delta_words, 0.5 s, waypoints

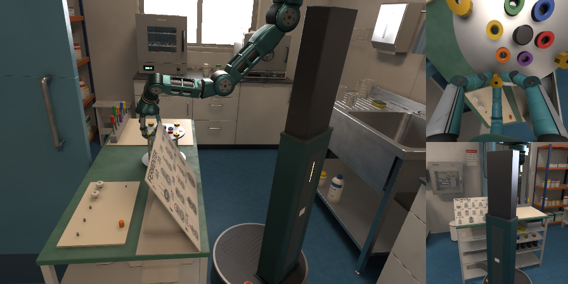R -257 482 1080, 0 100 0, 72 0 -70, 19, tips 0 -18 151, 14 8 151, -16 9 152. Base. Camera 655, 2 43 90, 100 -5 0

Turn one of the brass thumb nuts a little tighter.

R left 1 up 2 cw 40 close 15t500526485i470482477m532481475 B500500500
